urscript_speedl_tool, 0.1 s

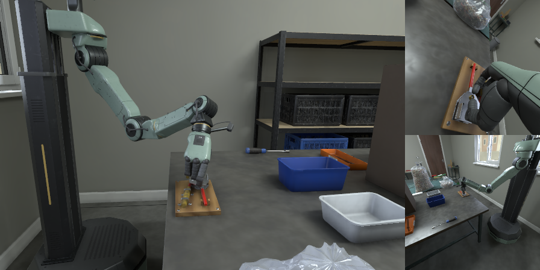R -5 330 757, -8 99 6, -13 5 -99, 5, tips 20 39 128, 24 74 130, 8 53 76, -13 51 68. Base. Camera 361, 0 22 98, 100 -1 0

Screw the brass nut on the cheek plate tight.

speedl(in_tool([-0.010, -0.008, -0.065, 0.03, -0.01, -0.13]), a=5)
rq_move(244)
set_thumb([0.000, 0.000, 0.000])
set_index([0.000, 0.000, 0.000])
set_middle([0.000, -0.005, 0.036])
set_ring([0.000, -0.005, 0.030])
set_base([0.000, 0.000, 0.00])
